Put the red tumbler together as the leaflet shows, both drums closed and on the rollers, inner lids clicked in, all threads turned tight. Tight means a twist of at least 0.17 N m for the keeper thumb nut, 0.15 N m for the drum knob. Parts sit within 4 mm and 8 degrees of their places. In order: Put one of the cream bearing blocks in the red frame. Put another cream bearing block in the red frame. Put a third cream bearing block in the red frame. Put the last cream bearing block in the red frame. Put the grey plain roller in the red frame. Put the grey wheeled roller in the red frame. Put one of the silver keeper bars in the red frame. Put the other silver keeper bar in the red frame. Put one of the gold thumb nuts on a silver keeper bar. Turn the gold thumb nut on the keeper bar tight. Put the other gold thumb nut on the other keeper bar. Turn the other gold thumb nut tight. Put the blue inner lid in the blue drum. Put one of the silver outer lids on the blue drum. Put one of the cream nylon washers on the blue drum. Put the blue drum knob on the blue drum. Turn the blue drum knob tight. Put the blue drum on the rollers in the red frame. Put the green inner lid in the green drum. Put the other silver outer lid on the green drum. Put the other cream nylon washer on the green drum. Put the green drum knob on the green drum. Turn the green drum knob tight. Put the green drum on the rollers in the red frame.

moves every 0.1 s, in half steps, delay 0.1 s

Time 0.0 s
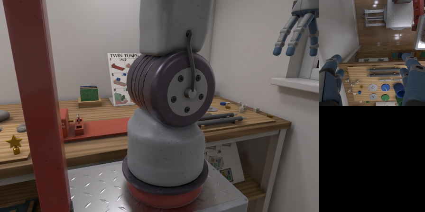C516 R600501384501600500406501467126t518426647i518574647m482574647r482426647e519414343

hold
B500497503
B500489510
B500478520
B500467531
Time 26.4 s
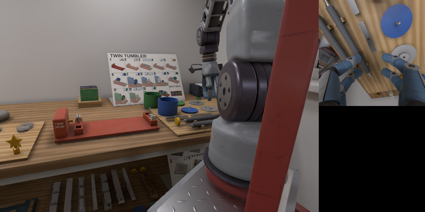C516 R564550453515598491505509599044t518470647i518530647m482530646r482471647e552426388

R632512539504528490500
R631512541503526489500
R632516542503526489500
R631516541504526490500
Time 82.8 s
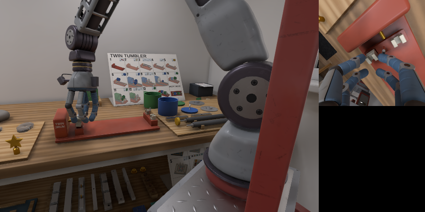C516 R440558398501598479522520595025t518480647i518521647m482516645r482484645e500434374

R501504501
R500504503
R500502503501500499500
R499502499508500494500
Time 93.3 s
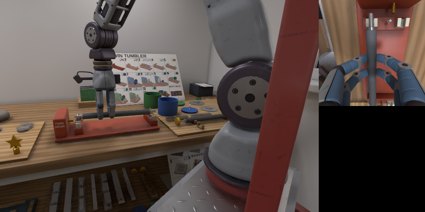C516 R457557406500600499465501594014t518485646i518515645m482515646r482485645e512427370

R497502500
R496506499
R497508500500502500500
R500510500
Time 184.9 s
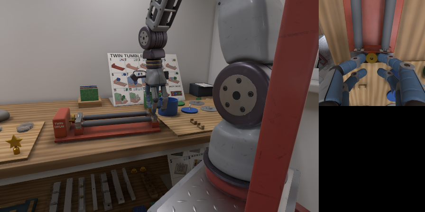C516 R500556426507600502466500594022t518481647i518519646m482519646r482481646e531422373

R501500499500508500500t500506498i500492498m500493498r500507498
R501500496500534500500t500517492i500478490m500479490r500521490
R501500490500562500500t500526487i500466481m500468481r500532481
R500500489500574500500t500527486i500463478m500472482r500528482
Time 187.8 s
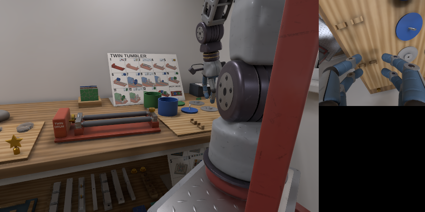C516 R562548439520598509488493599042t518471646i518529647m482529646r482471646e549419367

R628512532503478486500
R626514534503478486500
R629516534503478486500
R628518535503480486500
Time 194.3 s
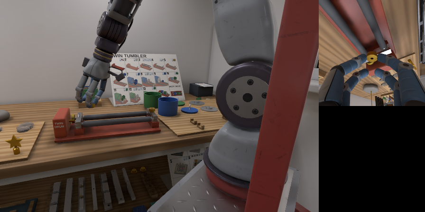C516 R438546408461592500490496401020t518483647i518518647m482513645r482485645e518424367

R453518491504484507500t500502499r500498500
R480510497i500497499
hold
Rt500503499i500496498
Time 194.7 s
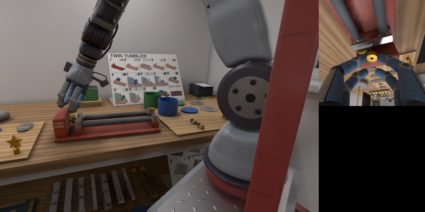C516 R426549405457590498503500400020t518482647i518519647m482515645r482483645e511427369

Rt500505499i500493498m500497500r500503500
R504500501t500505498i500492497m500496499r500504499
R511500503i500492498
R516500501t500504499i500494499m500499500r500501500
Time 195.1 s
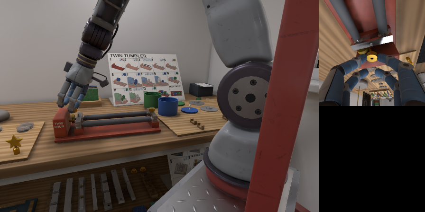C516 R427550405456590498503500400020t518483647i518518646m482513645r482485645e511427369

R518500501i500495499m500502501r500498501
R514502503t500503500i500496499m500503501
R507506501r500497501
R500510500t500502499i500497499m500502500
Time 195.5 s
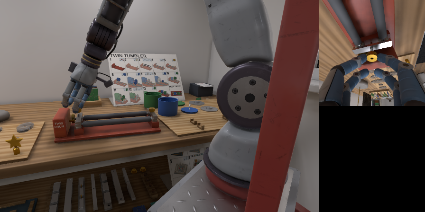C516 R430550405456590498503500400020t518483647i518519647m482513645r482485645e513426369

R500510500m500502500
R500512500
R500512500r500499500
R500510500i500497499
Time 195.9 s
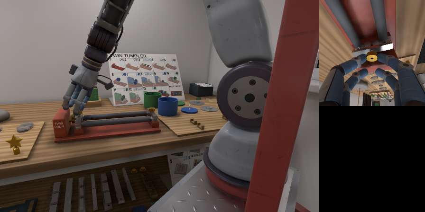C516 R430552405456590498503500400020t518482647i518519647m482515646r482483646e511427370

Rr500499500
hold
Ri500496499m500499500r500501500
Rt500503499i500495498
R500502500t500507498i500489497m500493498r500507498
R500502500500504500500t500513495i500481492m500485494r500515494
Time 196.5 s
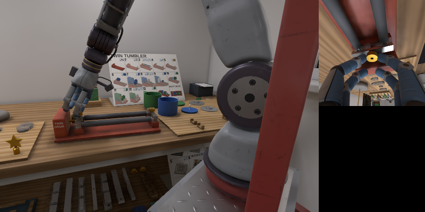C516 R430553405456590498503500400020t518483647i518519647m482515646r482483646e511427371

R500502500500512500500t500517492i500474488m500479490r500521490
R501502501501522501500t500516493i500475489m500485493r500515493
R500500503501528501500t500516494i500477491m500491496r500509496
R500500503500530500500t500515495i500478492m500492497r500508497
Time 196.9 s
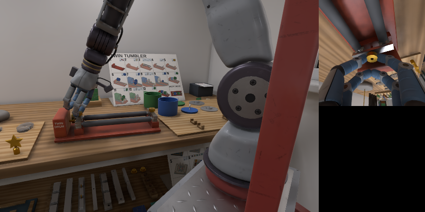C516 R430553406456590504491500400017t518484646i518517646m482504642r482493642e511427369

R503502503500532500500t500514495i500479492m500493497r500507497
R503502503500532500500t501512495i500481493m500495498r500505498
R500502503500530500500t501509497i500485495m500499500r500502500
R500502503500530500500t501507497i500488496m500502501r500498501
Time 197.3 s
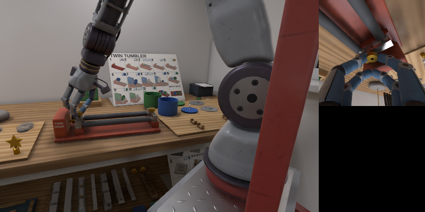C516 R430553407458590514468500405018t518484647i518518647m482505642r482493643e511426367

R501502501500530500500t500505498i500490497m500504501r500496501
R501502501500528500500t500504499i500492498m500505502r500495502
R503502503501528499500t500504499i500493498m500505502
R503502503501528499500t500506498i500491497m500501500r500499500
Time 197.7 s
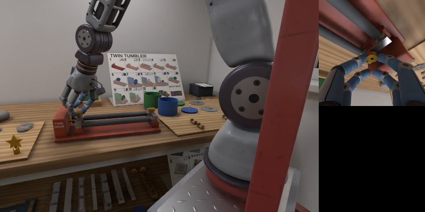C516 R431553407462590522449499414019t518484647i518518647m482509644r482488644e510426365

R501502504500528500500i500490497r500501499
R501502504500528500500i500491498m500499500
R503502503501528499500i499490497m500499500r500501500
R503502503501532499500t501509497i499486496m500496499r500504499
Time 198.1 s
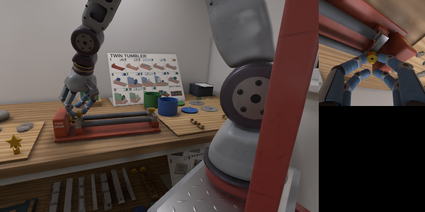C516 R431553408467590529432499427019t518484647i518518647m482510644r482489644e509426363

R504502504500546500500t501508497i499487496
R504502504500562500500i499488496m500498499r500502499
R506502506501570499500t500505498i499491497m500503501r500497501
R507502504501584499500t500504499i499492498m500504502r500495502
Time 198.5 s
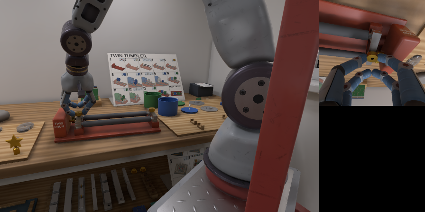C516 R432553408480590539410499457018t519484647i518518647m482507643r482491643e506427361

R509502503501602499500i499493498m500504502
R510504501501612499500i499492498m500502501
R510504498503614497500i499493498m500502500
R508502497501614496500t500503498i499494498m500502500r500498500
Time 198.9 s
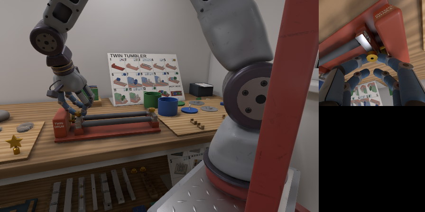C516 R435553409512590542405499530019t519484647i518519647m482511645r482487645e496432361

R508502494500614497500t500503499
R507502493500614500500t500504498i499493498r500499500
R506502491500614500500t500508497i500488496m500495498r500505498
R503502491499614499500t500513495i500482493m500488495r500512495
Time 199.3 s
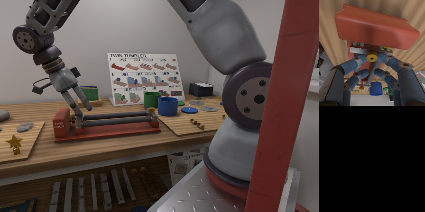C516 R437553406539590518459499591019t519483647i518518647m482512645r482486645e485441367

R501500490499614499500t500517493i500476490m500483492r500517492
R498500490499614499500t500516494i500477491m500488495r500512495
R497500492499614499500t500514494i500480492m500493497r500507497
R496500493499614499500t500512496i500482494m500496499r500504499
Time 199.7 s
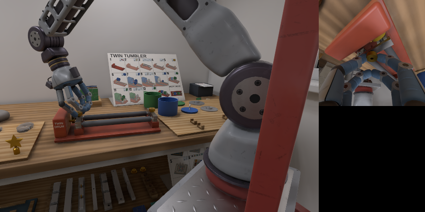C516 R437554403540590482542500591018t519484646i518517646m482505642r482493642e483447377

R493500493500614500500t500511496i500485495m500498499r500502500
R491500494500614500500t500510497i500487496m500499500r500501500
R491502497500614500500t500508497i500489496m500502500r500499500
R492502500500612500500t500507498i500491497m500504501r500497501
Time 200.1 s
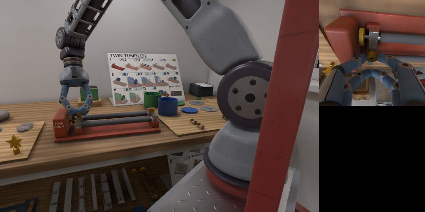C516 R435554401513590458596499529018t518483647i518518647m482506643r482492643e490444384

R492500500499612501500t500506498i500493498m500505502r500495502
R492500503499614501500
R493500504500612500500i500491498m500501501r500499501
R494500506500596500500t500507498r500501500
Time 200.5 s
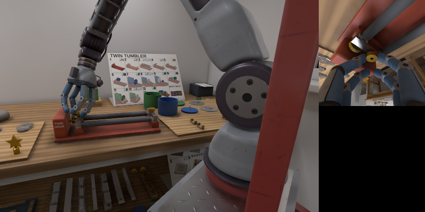C516 R432554402477590462585500447019t518483647i518518647m482510645r482488645e501436382

R496500504500574500500m500499499
R497500503500544500500t500506498i500492498m500500499r500499500
Rt500505498i500494498m500502500r500498500
Rm500503501r500497500
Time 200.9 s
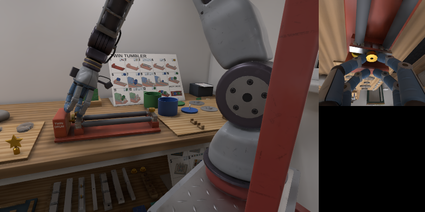C516 R431553403462590476552500415019t518483647i518518647m482510644r482488645e507431377

Rt500504498
R500502500t500505498m500500501r500501500
Rt500502499i500497499m500499499r500501500
R500500500500498500500t500500501i500501500m500499499
R501500499500486500500t500499500m500500499r500499500
R501500499500472500500t500499500i500501500m500502500
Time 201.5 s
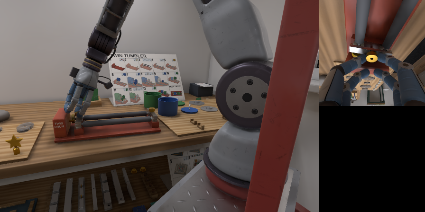C516 R431553403463590476553500415021t518482647i518519647m482511644r482487645e507431377

R501502496501452499500i500501500r500498500
R503500494501432499500t500498500i500503500m500503500r500497500
R506500494501416499500t500495500i500504500m500506501r500494501
R507500496504404499500t500496499m500508501r500494501
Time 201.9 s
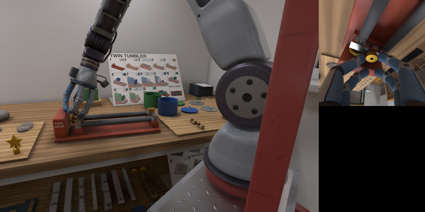C516 R431554402474590466579500439024t518480647i518520647m482513644r482485645e504434380

R508502497507396498500i500501500m500507502r500495502
R510500498507396498500t500500499m500505502r500496501
R510500498508396500500t500501500m500503501
R510500501509396503500
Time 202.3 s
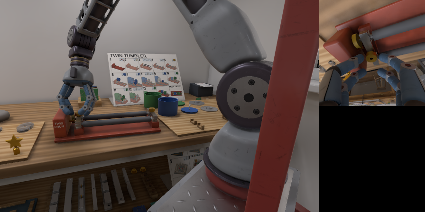C516 R434554401504592461600500509031t518477646i518523647m482521646r482479647e495440382

R510500504509396506500
R510502507509396508500
R507500507506396508500
R506500508504396510500
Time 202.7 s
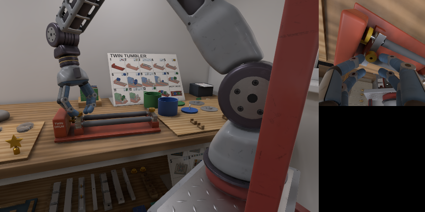C516 R437554403524595480564500577030t518478647i518523647m482522646r482478647e490441377

R506500511503396511500
R503500511502396510500
R499500513499396507500
R497500511496396507500
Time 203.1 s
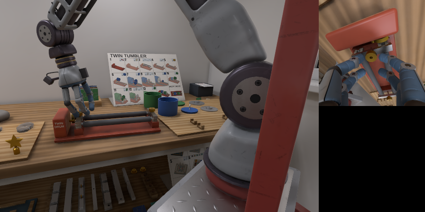C516 R438554406524597502491500600029t518478647i518523647m482522646r482478647e492438372

R494502511496396507500
R493500510497396506500
R490500507499396501500
R489500506500398500500
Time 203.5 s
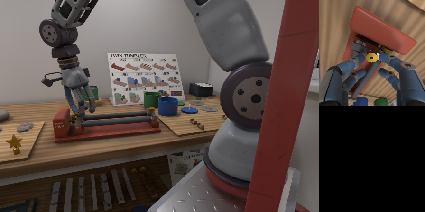C516 R437554408512598515423500564029t518478647i518523647m482522646r482478647e496434368

R489500503500412500500
R493498502499432499500
R494500500499458499500
hold
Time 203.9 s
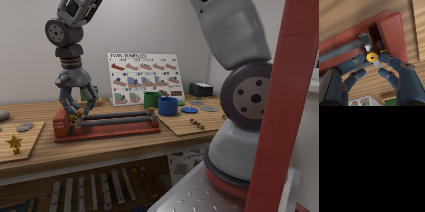C516 R434554409501598519400500504028t518478647i518522647m482522646r482478647e500432367

Ri500502500
R500502500
Rt500501500i500499500r500501500
Rt500504500i500496500m500496500r500504500
R499502499t500505500r500505500
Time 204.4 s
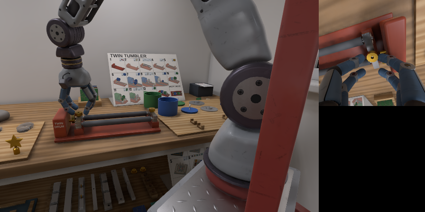C516 R434554409500598519400500497026t518478646i518521646m482522646r482478647e500432367

R499502499500502500500t500505500i500501500m500496500r500505500
R501500499500504500500t500501500i500499500m500499500r500501500
R501500499500508500500t500505498i500491497m500493498r500507497
R501500499500516500500t500511495i500481493m500484494r500516493
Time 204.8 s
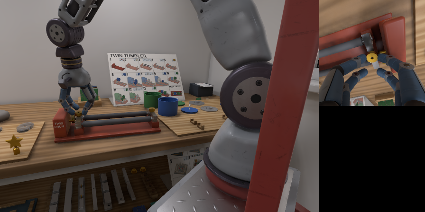C516 R434554409500598519400500499022t518482647i518520647m482518646r482483646e500432367

R504502499500540500500t500516493i500474489m500478490r500522490
R507500498500566500500t500512495i500482493m500489495r500511495
R511500497500588500500t501508497i500487495m500499500r500501500
R511500494501602499500t501510496i500484494m500497499r500503499
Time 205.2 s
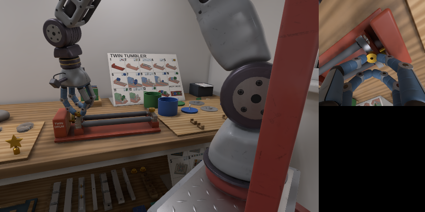C516 R435554409506598518406500535018t518483646i518517646m482506642r482495641e498433368

R511500491501608499500t501508497i500486495m500499500r500501500
R508500489500610500500t500510496i500484494m500496498r500504499
R506500489500610500500t500512495i500481492m500494497r500506497
R504500487500610500500t500513495i500479491m500491496r500508496
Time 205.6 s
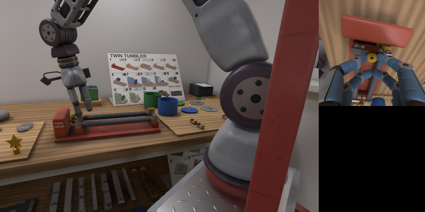C516 R438554407517598507461500592018t518483646i518517646m482507642r482494642e495435370

R500500486500610500500t500515494i500477490m500489495r500510495
R497500486500610500500
R496500487500610500500
R494500489500610500500
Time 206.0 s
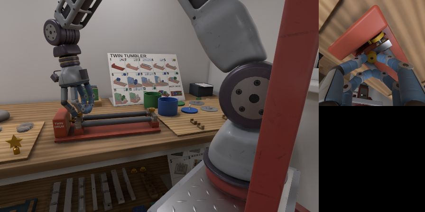C516 R437554403517598492542500591018t518484646i518517646m482506642r482495642e494437373

R490500490501610499500t500513494i500479491m500492496r500508496
R490500493501610499500t500514494i500478491
R490500496500594500500t500515494i500477490m500490495r500510496
R491500497500572500500
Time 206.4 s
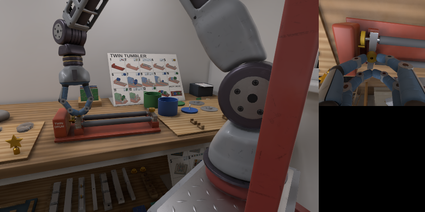C516 R435554401506598482595500532018t518483646i518517646m482506642r482495642e496436375

R496500499500542500500t500514494i500479491m500492496r500508496
R499500499500516500500t500509497i500486495m500499500r500501500
R500500500t500506498i500491497m500503501r500497501
hold
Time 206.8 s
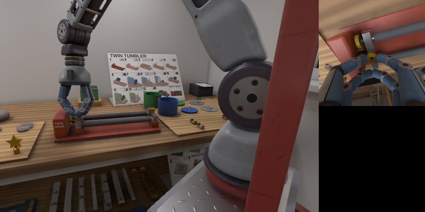C516 R434554401501598481600500506018t518483646i518517646m482507643r482494643e498435375

Rt500505498i500492497
Rt500502499i500496499m500499500r500501500
R500500500500496500500t500501500i500499500
R503500500500486500500t500499500i500501500m500499500r500501500
R503500500500472500500m500501500r500499500
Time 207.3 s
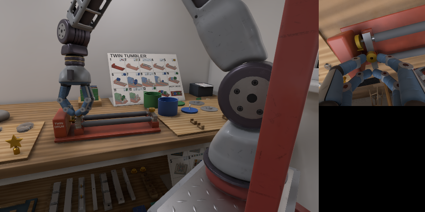C516 R434554401502598481600500509021t518482646i518518647m482508643r482493643e498435375

R506500500500452500500t500499500i500501500
R509500503500430500500t500498500i500502500m500503500r500497500
R510500507500412500500t500496500i500504500m500504500r500496500
R510500510500398500500
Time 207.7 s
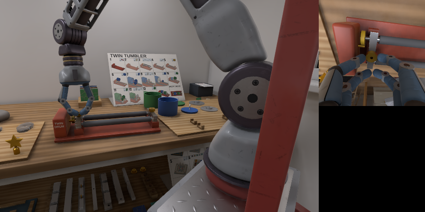C516 R436554401509598484587500549025t518479647i518520647m482510643r482491643e496436375

R509500508500392500500t500499500i500501500m500506502r500493502
R506500511500392500500m500508503r500491503
R504500513500392500500m500508503r500491503
R502500513500390500500m500506502r500494502
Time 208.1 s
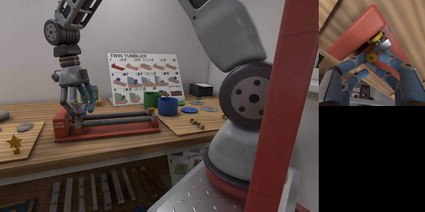C516 R438554404518598496525500597029t518477647i518522647m482517645r482483645e494437373

R497500514500390500500m500504501r500496501
R496500513499390499500i500501500
R494500511499392499500
R490500510500392500500
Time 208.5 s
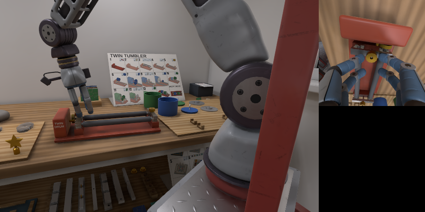C516 R437554407516598510446500584029t518478647i518522647m482522647r482478646e495435370

R490500507500408500500
R493498504500428500500
R497500503500458500500
R500500500500484500500
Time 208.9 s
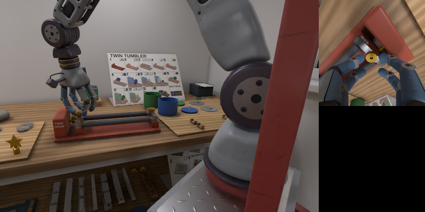C516 R435554409507598518407500536029t518478647i518523647m482522647r482478646e497433368

hold
hold
R499500499t500501500i500499500m500499500r500501500
R499500499500502500500t500504500i500495500m500495500r500504500
R500500500500504500500t500505500r500505500
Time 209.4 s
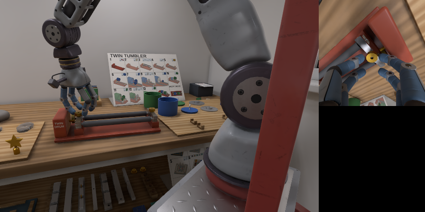C516 R435554409507598518406500533029t518478647i518523647m482522647r482478646e498433368

R500500500500504500500t500505500i500495500m500495500r500505500
R500500500500510500500t500503499i500496499m500496499r500503499
R501500499500520500500t500509496i500487495m500488495r500511495
R506500497500544500500t500515493i500478490m500480491r500519491
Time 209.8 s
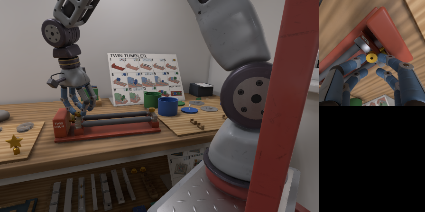C516 R435554409507598518407500538022t518481647i518519647m482516646r482483646e497433368

R507500496500570500500t500517493i500476489m500481491r500520491
R508500494500592500500t500517493i500475489m500487494
R507500490500604500500r500512495
R506498489500610500500
